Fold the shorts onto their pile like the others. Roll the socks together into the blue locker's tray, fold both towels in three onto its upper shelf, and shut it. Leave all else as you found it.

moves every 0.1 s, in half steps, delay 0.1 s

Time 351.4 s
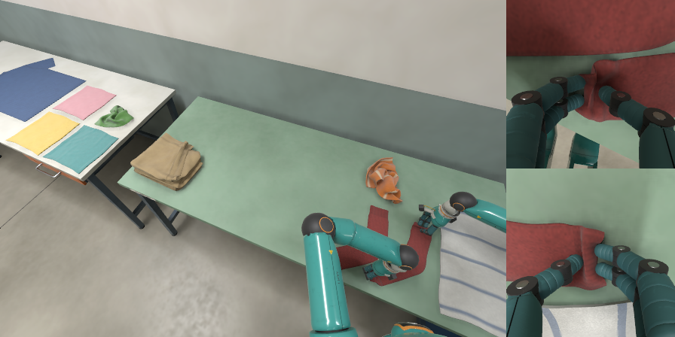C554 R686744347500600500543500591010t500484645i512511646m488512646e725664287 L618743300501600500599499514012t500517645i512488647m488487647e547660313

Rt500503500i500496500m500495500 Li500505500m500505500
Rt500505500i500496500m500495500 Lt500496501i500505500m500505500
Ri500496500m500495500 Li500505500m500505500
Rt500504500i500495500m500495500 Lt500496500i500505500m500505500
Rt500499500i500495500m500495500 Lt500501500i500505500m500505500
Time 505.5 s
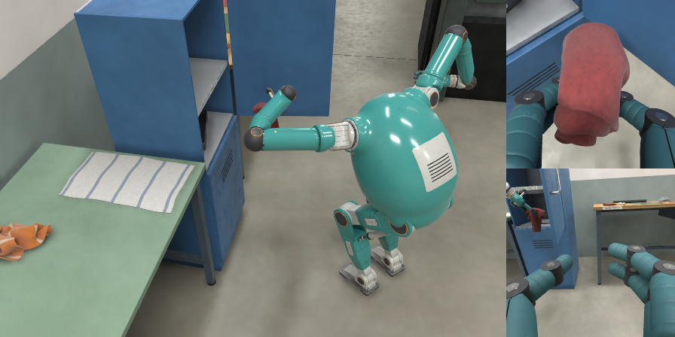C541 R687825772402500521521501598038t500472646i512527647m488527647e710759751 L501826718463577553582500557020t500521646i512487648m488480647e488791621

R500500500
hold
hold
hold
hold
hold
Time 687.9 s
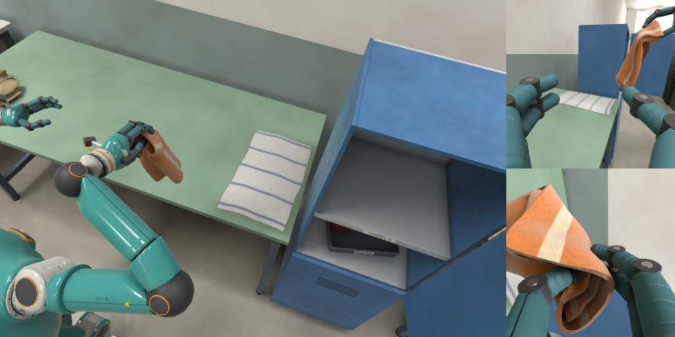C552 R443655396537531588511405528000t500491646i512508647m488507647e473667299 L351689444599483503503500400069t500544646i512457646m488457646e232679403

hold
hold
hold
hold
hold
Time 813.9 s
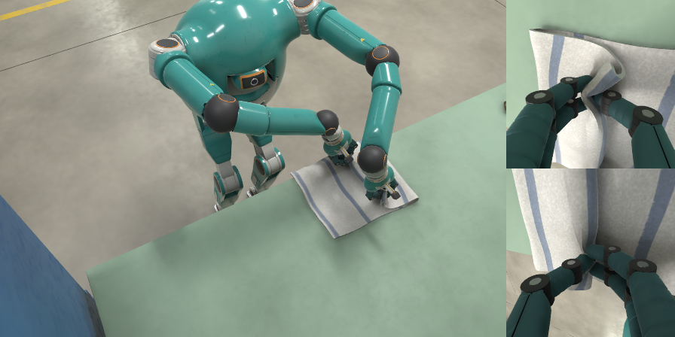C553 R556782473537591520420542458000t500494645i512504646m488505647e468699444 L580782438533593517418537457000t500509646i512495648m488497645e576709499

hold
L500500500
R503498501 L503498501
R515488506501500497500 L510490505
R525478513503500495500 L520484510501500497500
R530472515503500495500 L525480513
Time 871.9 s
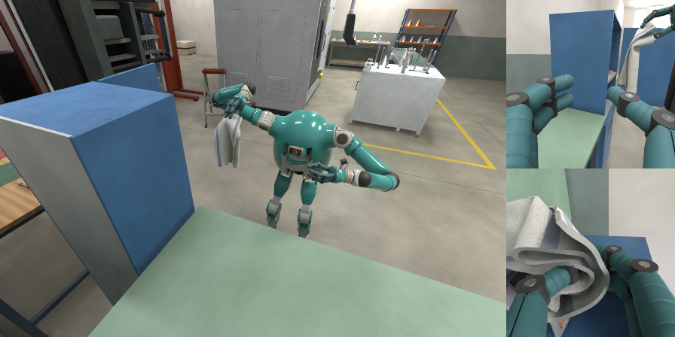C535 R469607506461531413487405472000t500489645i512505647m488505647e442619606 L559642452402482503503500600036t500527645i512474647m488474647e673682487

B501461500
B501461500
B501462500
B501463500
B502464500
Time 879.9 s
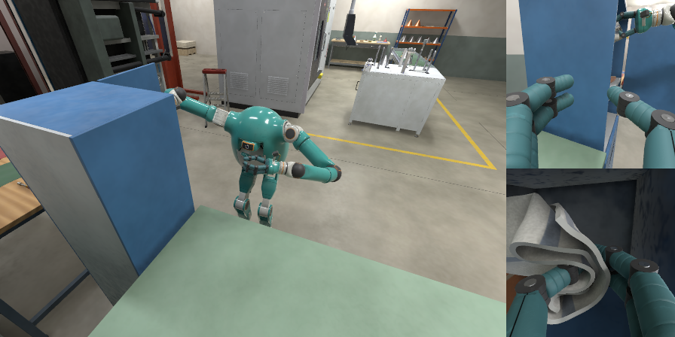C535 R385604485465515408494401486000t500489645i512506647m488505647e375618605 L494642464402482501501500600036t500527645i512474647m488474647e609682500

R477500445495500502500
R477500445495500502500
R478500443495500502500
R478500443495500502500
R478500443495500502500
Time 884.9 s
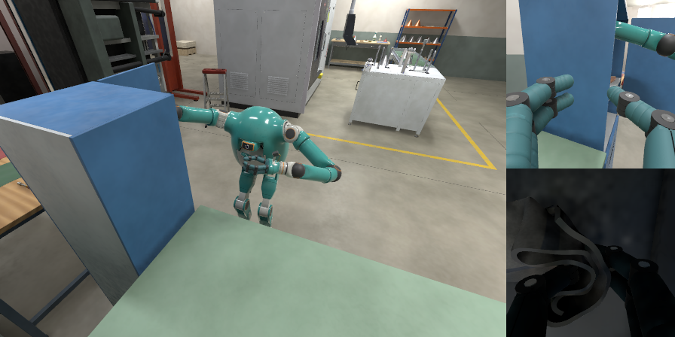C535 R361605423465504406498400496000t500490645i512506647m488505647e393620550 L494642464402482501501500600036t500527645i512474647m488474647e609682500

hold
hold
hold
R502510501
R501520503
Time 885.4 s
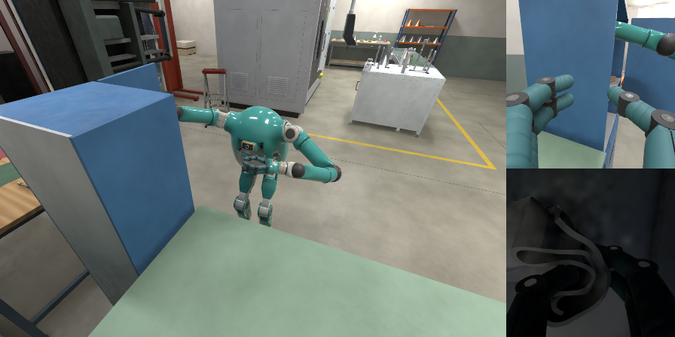C535 R362606423465504406498400496000t500489645i512506647m488505647e393620550 L494642464402482501501500600036t500527645i512474647m488474647e609682500

R499524502
R500522504
R506522516
R511522531503500499500
R514520538504500500500
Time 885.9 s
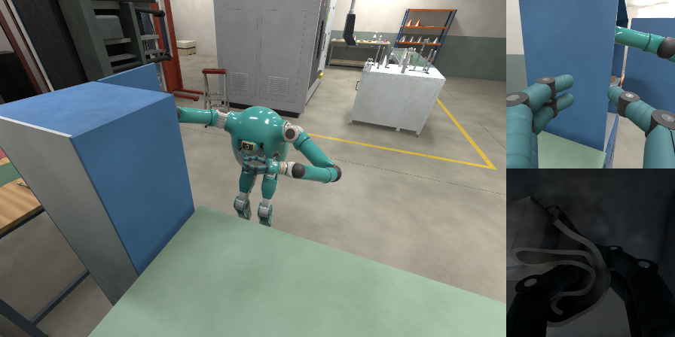C535 R363613428465505407498400495000t500489645i512506647m488505647e388623555 L494642464402482501501500600036t500527645i512474647m488474647e609682500

R516522539504500500500
R517522537505500498500
R515524537505500498500
R512528533505500498500
R511534531508500497500
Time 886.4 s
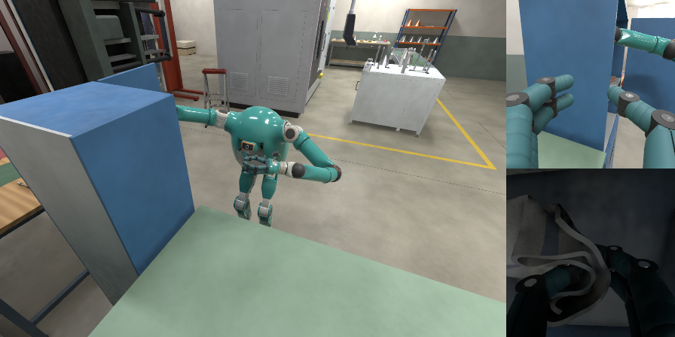C535 R367619437465509407497400491000t500489645i512506647m488505647e381624565 L494642464402482501501500600036t500527645i512474647m488474647e609682500

R510534528509500495500
R511534526509500495500e491494527
R511536526510500498500
R513534527510498498500
R513538527510498496500
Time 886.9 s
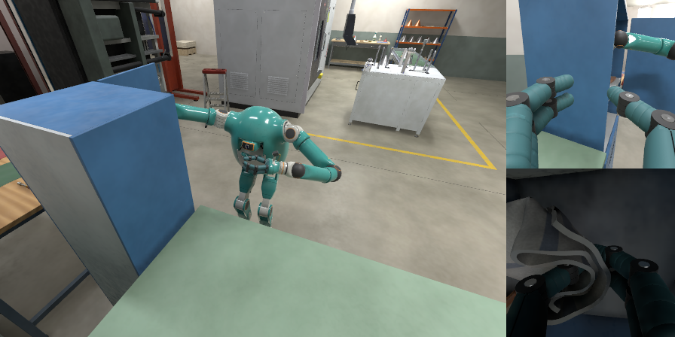C535 R370630446466519408493402482000t500489645i512505647m488505647e378624572 L494642464402482501501500600036t500527645i512474647m488474647e609682500

R510534528508500497500
R510534528508500497500
R511534526510500498500
R510536528510500498500
R510536528510500496500
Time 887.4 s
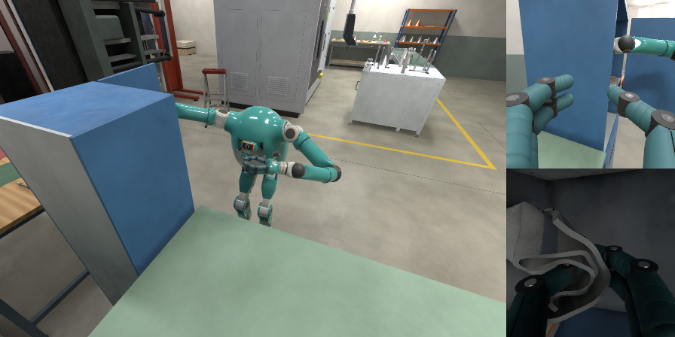C535 R373640453466527410490404474000t500489645i512505647m488505647e376625578 L494642464402482501501500600036t500527645i512474647m488474647e609682500

R510536528510500496500
R512536529508500497500
R512538529510500498500
R512536529510500496500
R512536529510500496500
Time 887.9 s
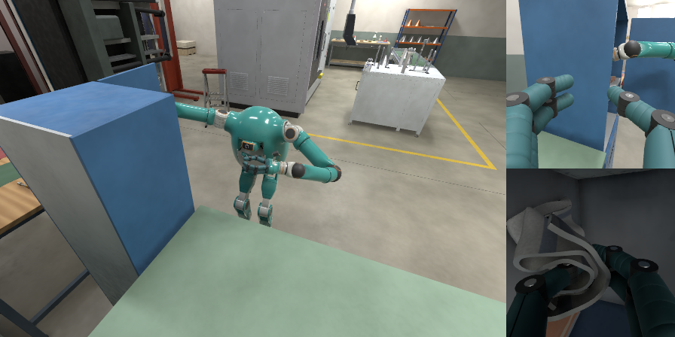C535 R376650462467536413487407466000t500489645i512505646m488505647e374626584 L494642464402482501501500600036t500527645i512474647m488474647e609682500

R512536529510500496500
R512538529510500496500
R512538529510500496500
R512536529510500496500
R511534526508500497500
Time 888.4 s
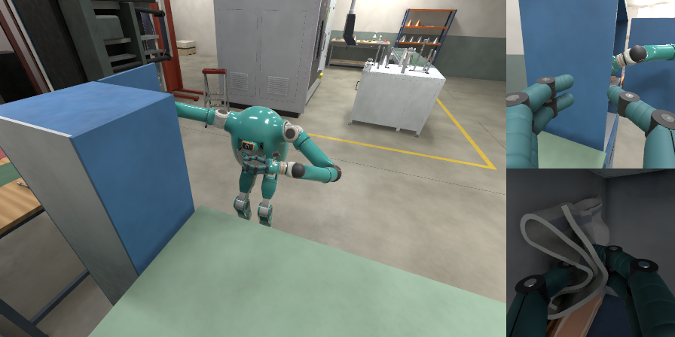C535 R379659469468545416484411458000t500489645i512505646m488505647e373627588 L494642464402482501501500600036t500527645i512474647m488474647e609682500

R506520518505500498500
hold
hold
R501500498
hold
hold
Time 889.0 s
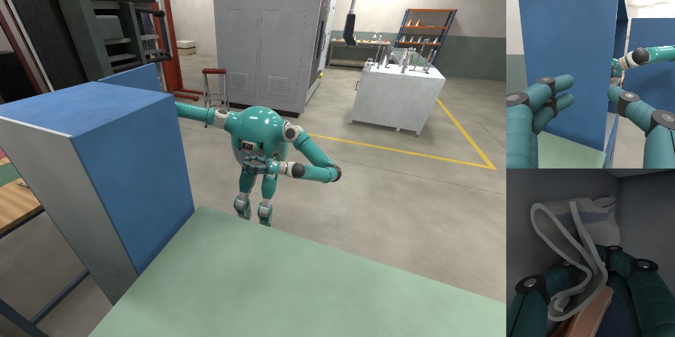C535 R380662471469547417483412456000t500489645i512505646m488505647e373627590 L494642464402482501501500600036t500527645i512474647m488474647e609682500

R505506509
R511510515503500499500
R512512518
R514512519
R514512519503500499500
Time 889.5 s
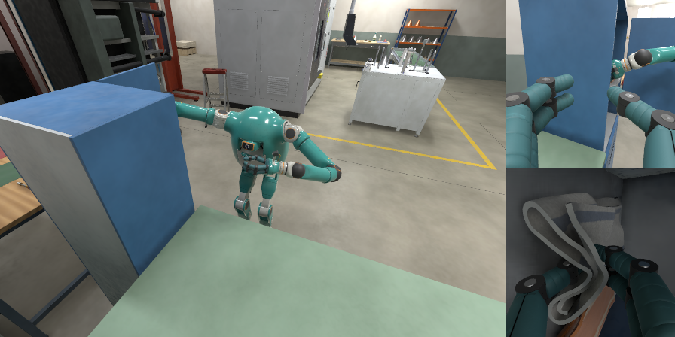C535 R382664475469548418483412455000t500489645i512505646m488505647e372627592 L494642464402482501501500600036t500527645i512474647m488474647e609682500

R514512519
R514512519503500499500
R512512518503500499500
R507506509
hold
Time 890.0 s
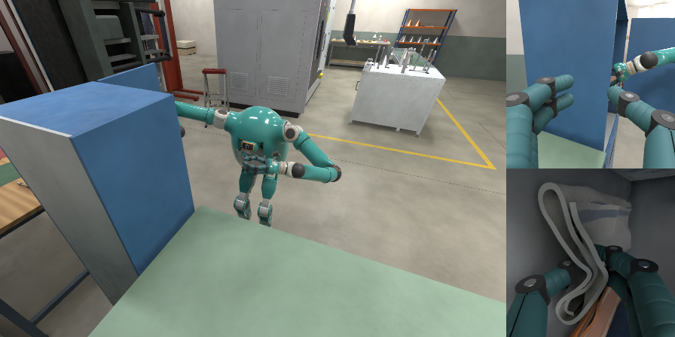C535 R385667479469550419482413454000t500489645i512505646m488505647e372627594 L494642464402482501501500600036t500527645i512474647m488474647e609682500

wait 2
Rt500527484i500480489m500479488
Rt500511493i500495496m500495495
Rt500492499i500513500m500513499
Rt500486500i500519500m500519500
Rt500484501i500520501m500520501
Rt500489501i500512501m500513501
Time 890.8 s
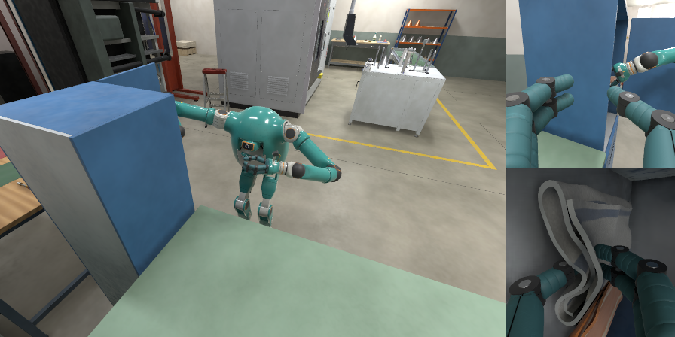C535 R385667479469550419482413453021t500480645i512518646m488518646e372627594 L494642464402482501501500600036t500527645i512474647m488474647e609682500

Rt500496500i500504500m500504500
Rt500499500
Ri500499500
Rm500499500
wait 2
R504502510t500500501
R509502521
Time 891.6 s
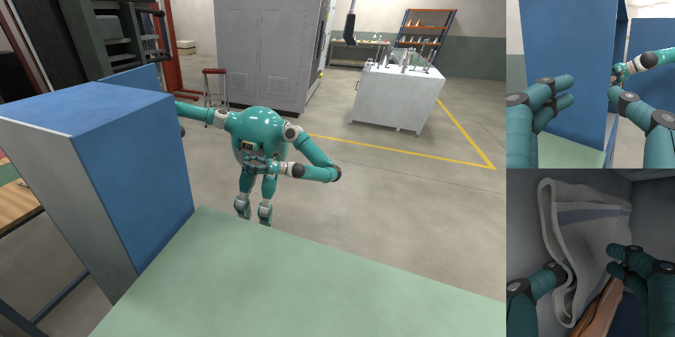C535 R386667480470550419482413453034t500474645i512525647m488525647e372627595 L494642464402482501501500600036t500527645i512474647m488474647e609682500

R509502525
R507502525
R508500523t500499500
R510500524
R508502523
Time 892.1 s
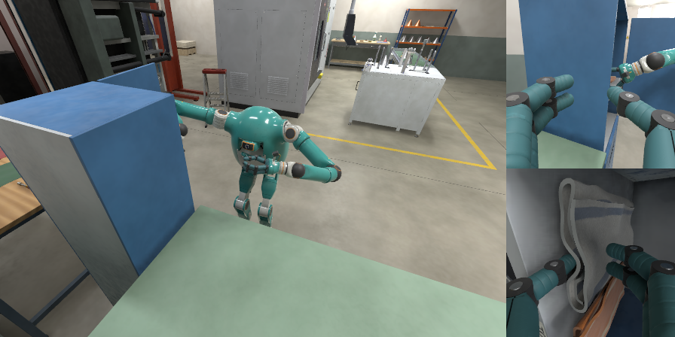C535 R388667487470550419482413454033t500475646i512525647m488525647e372627600 L494642464402482501501500600036t500527645i512474647m488474647e609682500

R508502523
R510502524
R510502524t500498500
R508502523
R508498523t500497500
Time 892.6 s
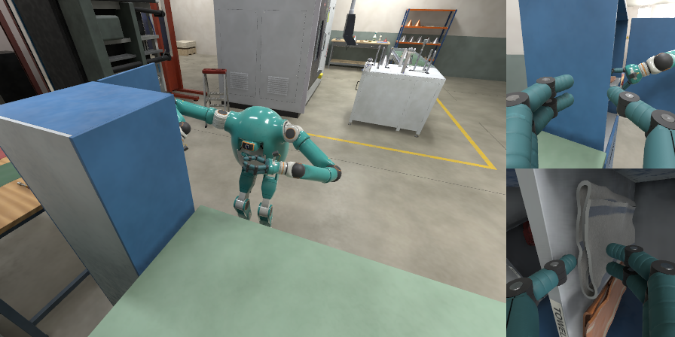C535 R390667492470550419482413454032t500476645i512525647m488525647e372627605 L494642464402482501501500600036t500527645i512474647m488474647e609682500

R501488524499498502500
R493476527497494501500t500497500
R489470530497494501500t500500501
R491470533497494501500t500501500
R489470530497494501500
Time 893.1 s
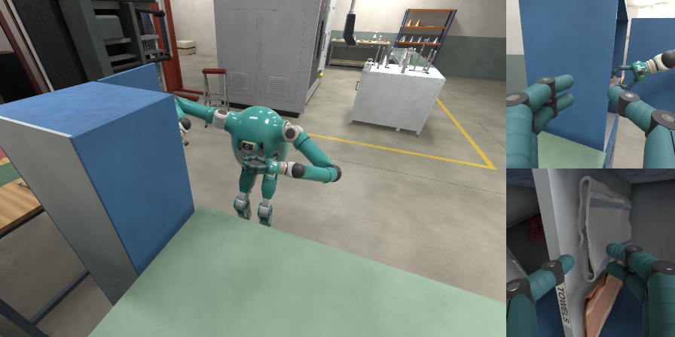C535 R390662500472548417485412454035t500473646i512525647m488525647e374626617 L494642464402482501501500600036t500527645i512474647m488474647e609682500

R490472528497494501500e512508548
R495484517
R498494506498498499500
hold
hold
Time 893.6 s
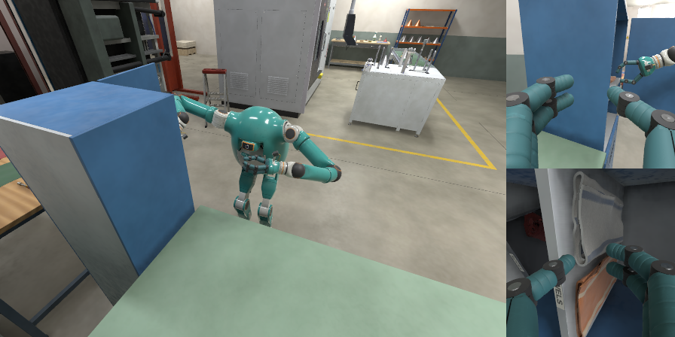C535 R388657505475547415486412455034t500474645i512525647m488525647e376627624 L494642464402482501501500600036t500527645i512474647m488474647e609682500

hold
B495499500
B486498499
B476497498
B466495497
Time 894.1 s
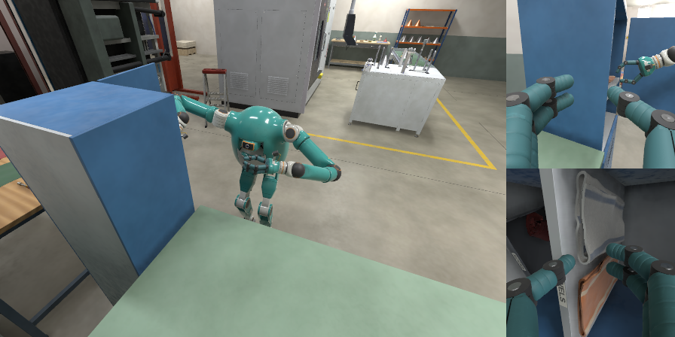C535 R389658510474547415486412455034t500474645i512525647m488525647e377627630 L495642468402482502502500600036t500527645i512474647m488474647e610683505

B458494497
B451493496
B444492496
B439491496
B436491495
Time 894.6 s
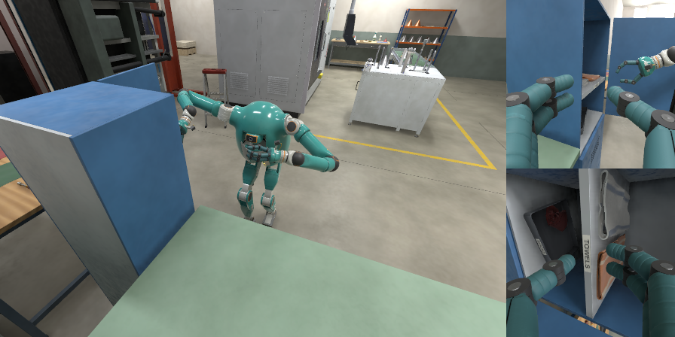C535 R395658543473547416486412456034t500474645i512525647m488525647e384627659 L500642500402482503503500600036t500527645i512474647m488474647e615683531

B433491495
B432491495
B432490495
B435491495
B439491495
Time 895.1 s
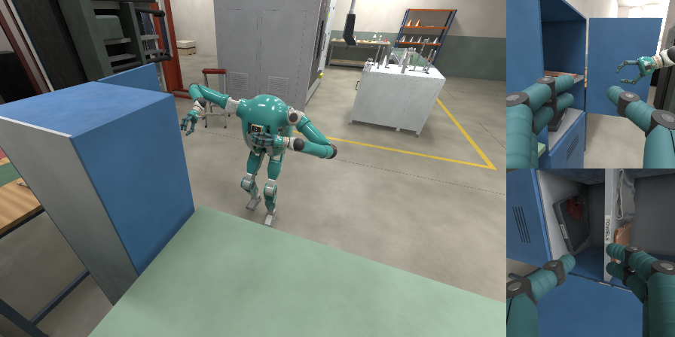C535 R401657578472546416485411456034t500474645i512525647m488525647e394627697 L506642533402482505505500600036t500527645i512474647m488474647e623683565

B444492496
B451493496
B457494497
B466495497
R500502496 B474496498
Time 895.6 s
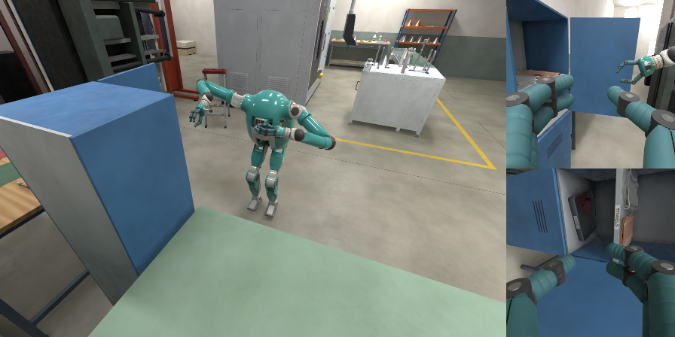C535 R407657605470546416484411456034t500474645i512525647m488525647e401627724 L511641559402482506506500600036t500527645i512474647m488474647e628682589

B484498499
hold
hold
hold
hold
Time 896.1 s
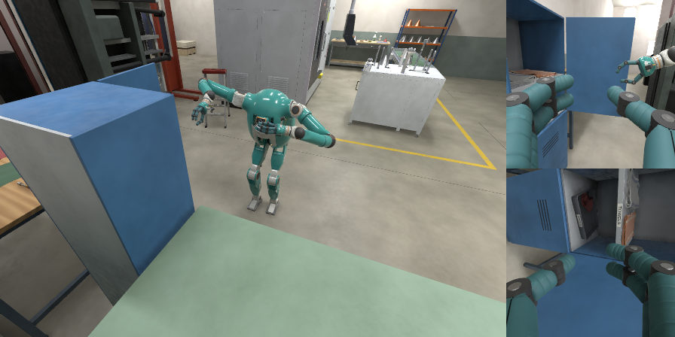C535 R408658608470547417484412456034t500474645i512525647m488525647e402627728 L512642561402482506506500600036t500527645i512474647m488474647e629682593

hold
hold
hold
hold
R488494512502500486500t500505500i500495500m500495500 L516508498502494496500
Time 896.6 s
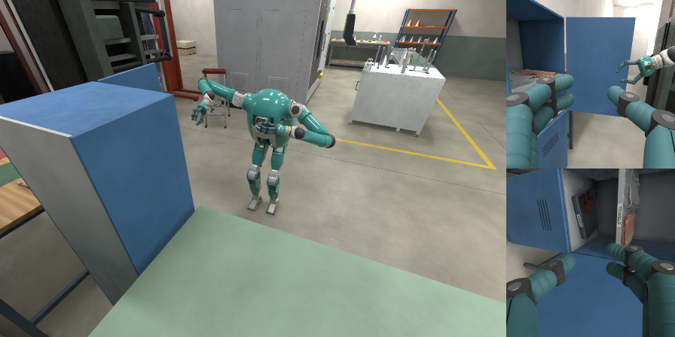C535 R408658608470547417484412456034t500474645i512525647m488525647e402627728 L512642562402482506506500600036t500527645i512474647m488474647e629682593

R476486527503502471500 L534514497501486492500
R473480532502502464500t500505500i500495500m500495500 L542516498502484490500
R473482532502500464500t500505500i500495500m500495500 L539516499502486490500
R472484530502500464500t500505500i500495500m500495500 L536518496502484490500
R472484530504500465500t500505500i500495500m500495500 L536518496502484490500
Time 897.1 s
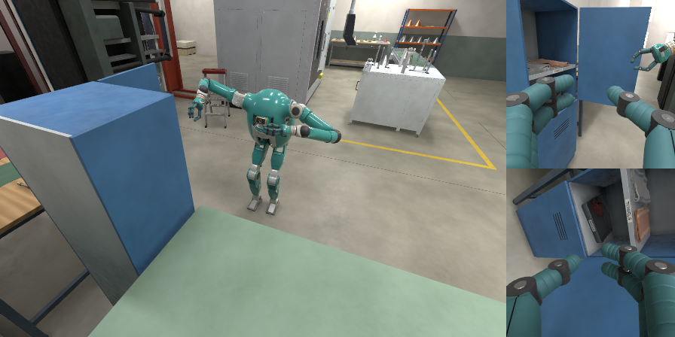C535 R401653617487557419455424454017t500482645i512517647m488517647e407629738 L523647561401492490491498600036t500527645i512474647m488474647e642675601

R474484530504500465500t500505500i500495500m500495500 L538516497502486490500
R474484530502502464500t500505500i500495500m500495500 L539516495503484488500
R472484530502502464500t500501500i500499500m500499500 L538518497503484488500
R472484531504500465500t500508497i500494498m500494498 L538518497502484490500
R472486530504500465500t500502500i500497500m500497500 L536518496502486490500
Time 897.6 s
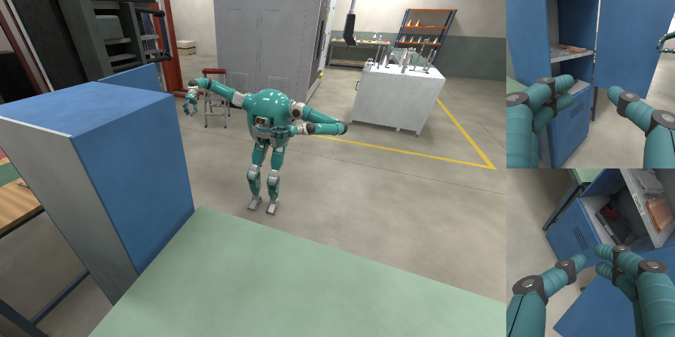C535 R393649625506561421432444452004t500490644i512511646m488511646e408631742 L534652559403502476476497597036t500527645i512474647m488474647e653664611

R472486530503502467500t500508497i500493498m500493498 L536518496502486490500
R474486530503502467500t500515493i500488495m500488495e496510498 L536516496502484490500
R474484530502500464500t500498501i500501500m500501500 L536516496502484490500
R472484530502500464500i500504502m500504502 L538518497502486490500
R472486530504500465500 L536518496502484490500
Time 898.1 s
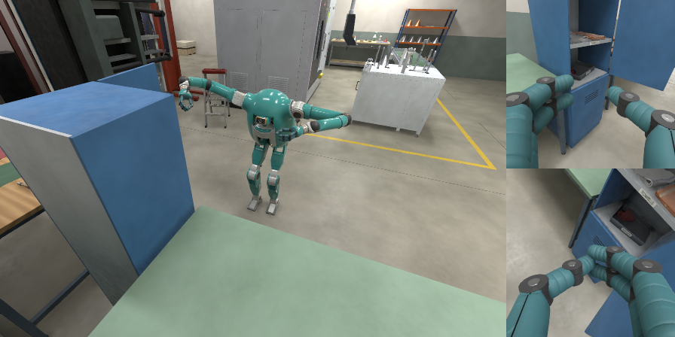C535 R387645633522558422418468452000t500492644i512507645m488508645e408633742 L544656558407510464463498593036t500527645i512474647m488474647e659654621

R472486530504502465500 L537518494504484491500
R472486530503502467500 L536518496504486491500
R472486530503500467500 L539518495502484490500
R473486528502500468500 L536518496502484490500
R484492517502500479500 L520512498
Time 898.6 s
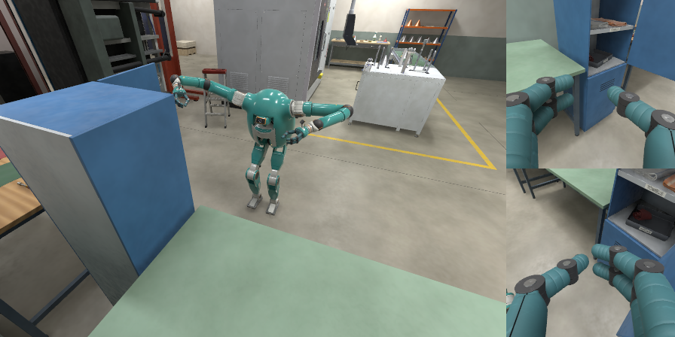C535 R379641641540550423412499453003t500489645i512509646m488509646e406632738 L555661556416520450449500586036t500527645i512474647m488474647e662641631

R496498505 L504504500502498496500
hold
hold
hold
B499496500
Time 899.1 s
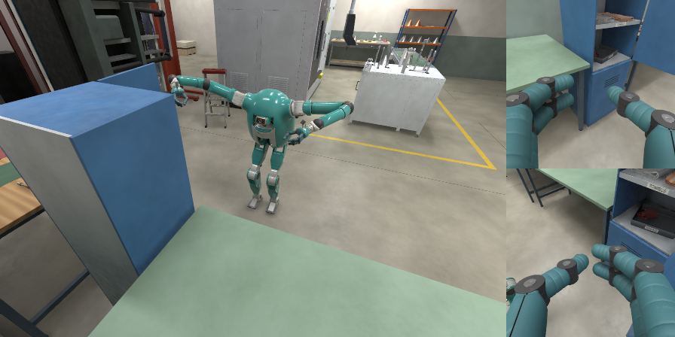C535 R379641641541550424412500453003t500489645i512509646m488509646e406632738 L555662556416521450449500586036t500527645i512474647m488474647e662639631

B498489500
B496482501
L497498503 B494475501
B492470501
B492468500
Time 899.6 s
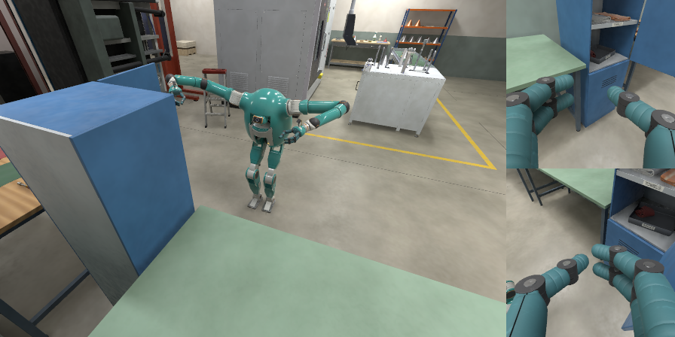C535 R369641649541550424412500452003t500489645i512509646m488509646e397632744 L545662564416521450449500586036t500527645i512474647m488474647e654639638

B492468501
B492470501
B493473501
B494477500
B496484500
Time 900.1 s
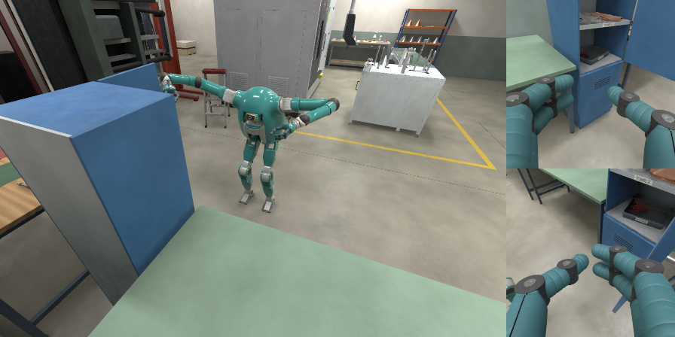C535 R357641658541550424412500452003t500489645i512509646m488509646e384632754 L533661574416521450449500586036t500527645i512474647m488474647e641639649

B498492500
R503498497 B500496500
B501494500
B502487500
B504479500
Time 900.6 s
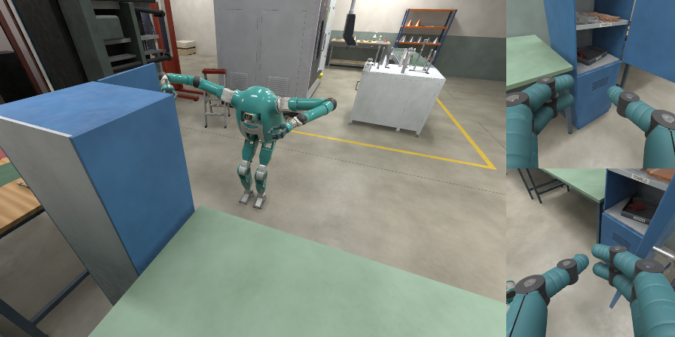C535 R353640660541551424412500452003t500489645i512509646m488509646e380632756 L530662575416521450449500586036t500527645i512474647m488474647e637639651

B505472501
B505469501
B505467500
B505467500
B505470500
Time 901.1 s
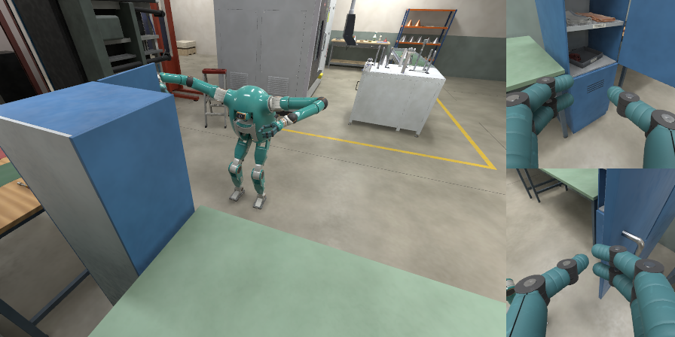C535 R337641663541550424412500452003t500489645i512509646m488509646e363632760 L514661579416521450448500586036t500527645i512474647m488474647e620639655

B504473500
B504479500
B503485500
B501492500
B504499500
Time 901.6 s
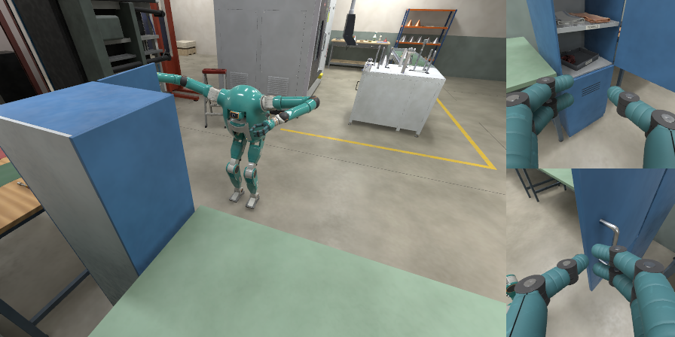C535 R327641666541550424412500452003t500489645i512509646m488509646e353632762 L503661582416521450448500586036t500527645i512474647m488474647e610639657

B516504500
B532506500
B545507500
B553508500
B554509500
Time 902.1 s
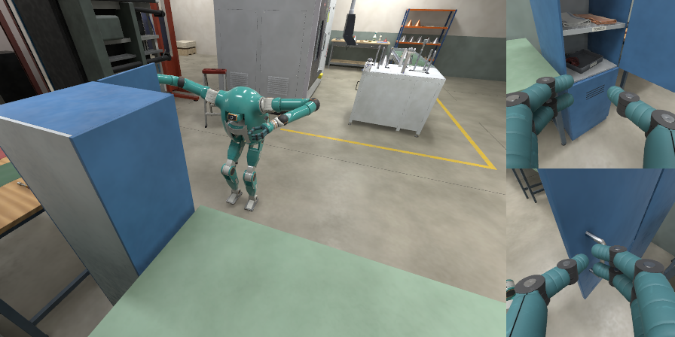C535 R322641645541550424412500452003t500489645i512509646m488509646e349632744 L498662561416521450448500586036t500527645i512474647m488474647e606639640

B548508500
B538506500
B525504500
hold
hold
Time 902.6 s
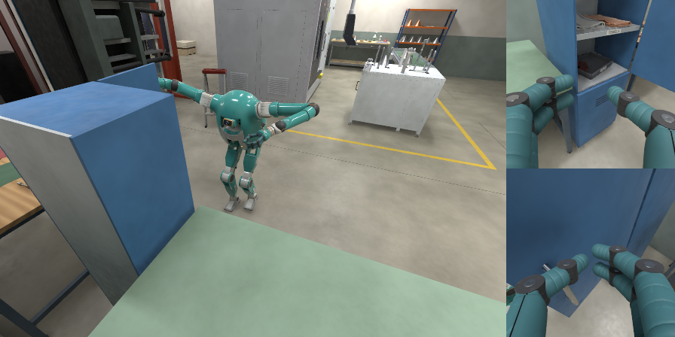C535 R318641629541551424412500452003t500489645i512509646m488509646e344631727 L495662545416522450448500586036t500527645i512474647m488474647e601639622

hold
hold
hold
hold
hold
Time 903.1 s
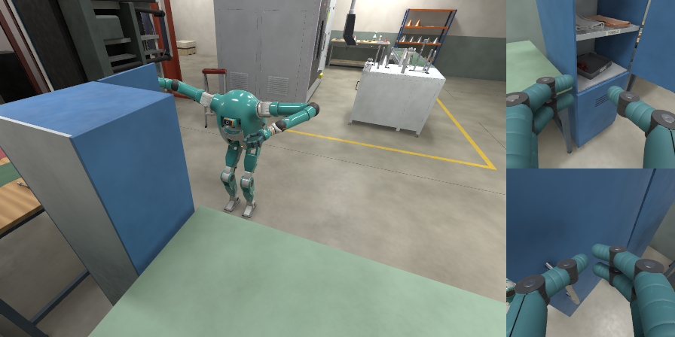C535 R319641631541550424412500452003t500489645i512509646m488509646e345632728 L495662547416521450448500586036t500527645i512474647m488474647e602639623

hold
hold
R501500498
R510500498
R519500495
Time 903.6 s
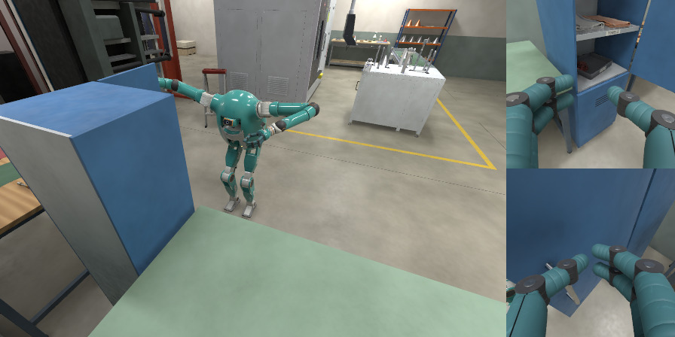C535 R320641631541550424412500452003t500489645i512509646m488509646e345632728 L495662547416521450448500586036t500527645i512474647m488474647e602639623

R525500493
R525500493
R524500495
R524500495
R525500493500502500500
